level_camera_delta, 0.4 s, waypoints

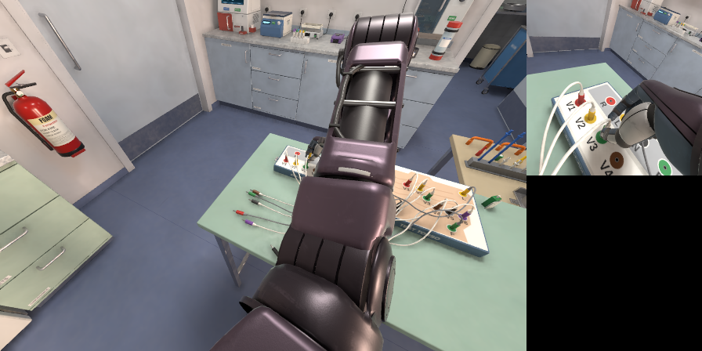R 164 478 524, -39 92 -3, -9 -1 100, 5, tips 12 26 105, 13 52 106, 5 36 63, -8 34 55, -18 33 50. Base. Head -56 48. Camera 1413, 0 74 67, 100 0 0

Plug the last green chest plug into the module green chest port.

R498495500502500471495t500508500i501492500m500500500r500500500l500500500 B500500500
